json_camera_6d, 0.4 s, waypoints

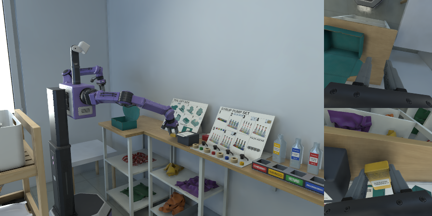R 93 200 1911, 22 82 53, -85 -10 51, 48. L -557 -149 2329, 14 95 29, -61 -15 78, 30. Base. Camera 602, 0 -98 -19
{"right": {"position": [0.093, 0.200, 1.911], "rotation": [-0.469, 0.566, -0.678, -0.855, -0.097, 0.510], "gripper": 0.048}, "left": {"position": [-0.557, -0.149, 2.329], "rotation": [-0.779, 0.282, -0.559, -0.611, -0.146, 0.778], "gripper": 0.030}, "base": [0.000, 0.000, 0.000]}

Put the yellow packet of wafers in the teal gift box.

{"right": {"position": [0.048, 0.108, 1.885], "rotation": [-0.490, 0.559, -0.669, -0.840, -0.098, 0.533], "gripper": 0.038}, "left": {"position": [-0.559, -0.149, 2.328], "rotation": [-0.779, 0.284, -0.559, -0.611, -0.146, 0.778], "gripper": 0.030}, "base": [0.000, 0.000, 0.000]}
